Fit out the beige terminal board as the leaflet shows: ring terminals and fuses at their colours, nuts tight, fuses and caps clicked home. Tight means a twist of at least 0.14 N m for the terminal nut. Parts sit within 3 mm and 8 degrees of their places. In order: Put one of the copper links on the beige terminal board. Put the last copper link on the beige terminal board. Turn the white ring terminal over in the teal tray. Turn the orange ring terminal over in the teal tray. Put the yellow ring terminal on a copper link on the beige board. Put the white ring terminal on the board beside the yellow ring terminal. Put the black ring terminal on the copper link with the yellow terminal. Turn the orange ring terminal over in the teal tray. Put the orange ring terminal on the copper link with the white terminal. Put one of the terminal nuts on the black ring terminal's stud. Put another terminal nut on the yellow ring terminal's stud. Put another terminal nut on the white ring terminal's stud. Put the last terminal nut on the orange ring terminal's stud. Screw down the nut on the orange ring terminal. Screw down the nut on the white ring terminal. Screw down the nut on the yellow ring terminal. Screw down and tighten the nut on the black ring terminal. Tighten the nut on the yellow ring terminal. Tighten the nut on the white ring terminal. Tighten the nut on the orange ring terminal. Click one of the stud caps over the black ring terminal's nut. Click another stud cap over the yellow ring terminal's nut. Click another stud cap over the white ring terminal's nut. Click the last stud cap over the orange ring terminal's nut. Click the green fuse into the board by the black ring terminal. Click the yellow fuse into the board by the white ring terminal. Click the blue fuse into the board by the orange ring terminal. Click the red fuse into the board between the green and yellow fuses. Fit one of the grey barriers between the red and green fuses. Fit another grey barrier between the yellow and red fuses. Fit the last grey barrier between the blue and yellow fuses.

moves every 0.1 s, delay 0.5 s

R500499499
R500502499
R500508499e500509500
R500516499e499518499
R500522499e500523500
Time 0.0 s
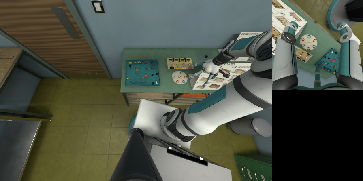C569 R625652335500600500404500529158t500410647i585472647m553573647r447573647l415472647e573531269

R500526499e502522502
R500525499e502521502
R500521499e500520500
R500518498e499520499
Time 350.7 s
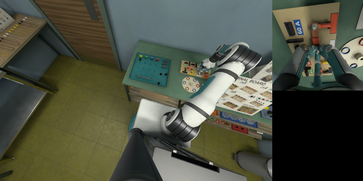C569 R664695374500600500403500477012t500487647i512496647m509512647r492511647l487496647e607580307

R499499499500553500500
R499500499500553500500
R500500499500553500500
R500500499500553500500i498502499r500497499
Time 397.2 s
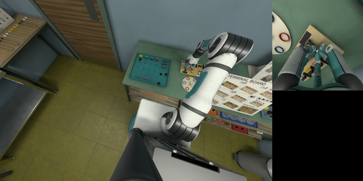C569 R631694384501600500563500578009t500486646i512496647m507510647r493510647l487495646e591570312

R500500498500553500500
R499499499500552500500
R499499499500552500500
R499500499500553500500
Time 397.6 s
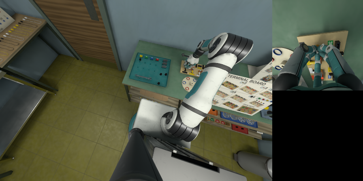C569 R631694384500600499599500511009t500486646i512496647m507510647r493510647l487496646e591571313

R500500499500553500500
R500500499500552500500
R499499499500552500500
R499499499500539500500
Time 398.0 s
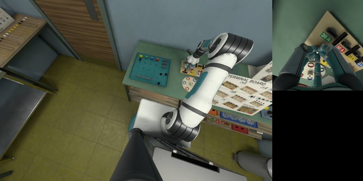C569 R631694384500600499578500437009t500486646i512496646m507509647r493510647l487496646e591571312

R500500499500518500500
hold
hold
R500496500i499501499m499498499r502498498
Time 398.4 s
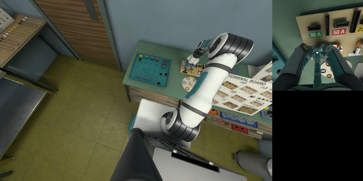C569 R631694384499600500511500401009t500486646i511496646m507510646r493509647l487496646e592571313

R500493500500496500500t500501500i499500500m500499500r501500500
R500494499501478500500t500499500i502499500m501502500r499502500l499500500
R500497499501459500500t500495500i505498500m504505500r496505500l495499500
R500499499500449500500i505499500r497505500l496499501
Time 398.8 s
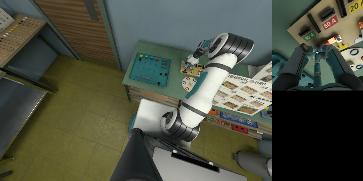C569 R631694384499600500476499403009t500486646i511496646m506509646r492509647l487496646e592570312

R500499499500447500500i504499501
R500499499500448500500
R500499499500448500500l499500500
R500499499500447500500
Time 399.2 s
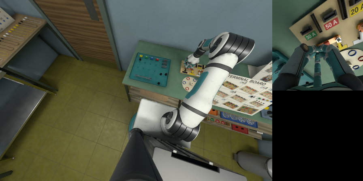C569 R631693384499600500489500401009t500487646i512496646m507510647r493510646l487496646e591569312

R500499499501447500500
R500499499501448500500
R500499499500448500500
R500499499500448500500
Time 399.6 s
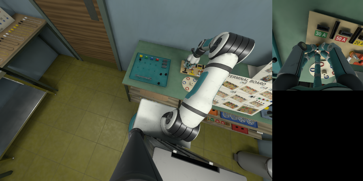C569 R631693384499600499561500421019t500482646i516495646m510514646r490514646l483495647e591570312

R500500499500447500500
R500499499500447500500
R500499499500448500500
R500499499500448500500
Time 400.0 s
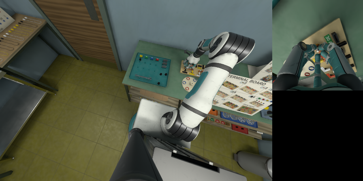C569 R631693384500600500599500487020t500482646i517495647m510514646r490514647l483495646e591569312

R500499499500448500500
R500499499500447500500
R500499499500447500500
R500499499500448500500
